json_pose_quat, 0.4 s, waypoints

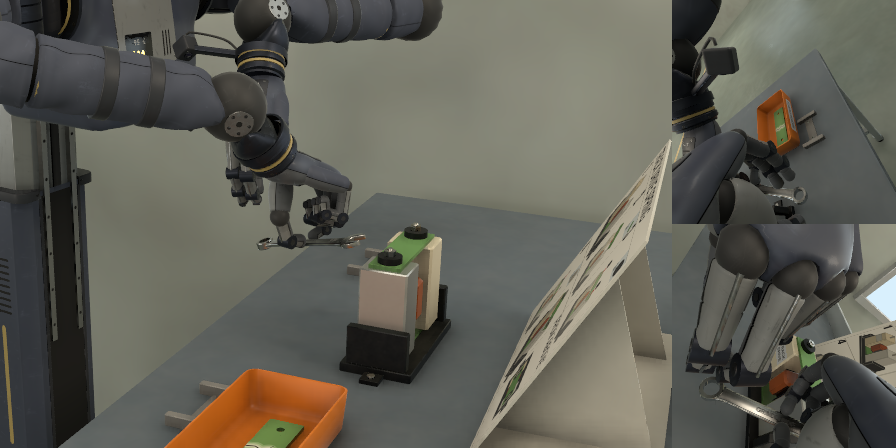R 487 -154 152, 8 7 -99, 27 96 9, 2, tips 17 33 107, 19 56 108, 7 45 64, -10 42 57, -22 41 52. L 385 -125 198, 13 5 -99, -37 93 0, 32, tips 15 -23 124, 23 -70 125, 7 -70 125, -10 -41 66, -22 -39 59. Base. Camera 1103 -1195 585, -46 83 -32, 87 50 3
{"right": {"position": [0.487, -0.154, 0.152], "rotation": [0.035, 0.137, 0.989, 0.041], "gripper": 0.002, "thumb": [0.017, 0.033, 0.107], "index": [0.019, 0.056, 0.108], "middle": [0.007, 0.045, 0.064], "ring": [-0.010, 0.042, 0.057], "little": [-0.022, 0.041, 0.052]}, "left": {"position": [0.385, -0.125, 0.198], "rotation": [0.067, -0.189, 0.980, 0.012], "gripper": 0.032, "thumb": [0.015, -0.023, 0.124], "index": [0.023, -0.070, 0.125], "middle": [0.007, -0.070, 0.125], "ring": [-0.010, -0.041, 0.066], "little": [-0.022, -0.039, 0.059]}, "base": [0.000, 0.000, 0.000]}

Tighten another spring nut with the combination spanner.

{"right": {"position": [0.490, -0.120, 0.170], "rotation": [-0.003, -0.010, 1.000, 0.015], "gripper": 0.000, "thumb": [0.018, 0.037, 0.105], "index": [0.019, 0.053, 0.106], "middle": [0.007, 0.045, 0.065], "ring": [-0.010, 0.043, 0.057], "little": [-0.021, 0.041, 0.052]}, "left": {"little": [-0.021, -0.039, 0.059]}}
